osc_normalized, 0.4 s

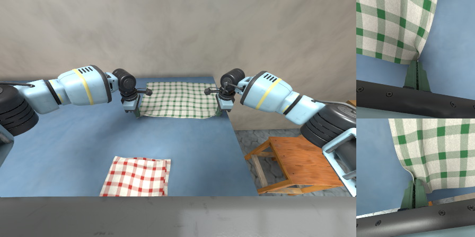R 605 -215 822, -1 1 -100, 100 0 -1, 3. L 599 215 824, 0 1 -100, -100 -1 0, 1. Base. Head 0 52. Camera 189 0 1306, 62 0 -79, 0 -100 0

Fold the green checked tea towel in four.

[-0.288, 0.002, 0.193, 0.000, 0.060, 0.006, 1.00, -0.286, -0.010, 0.187, 0.000, 0.067, 0.003, 1.00, 0.000, 0.000, 0.000, 0.000, 0.000]
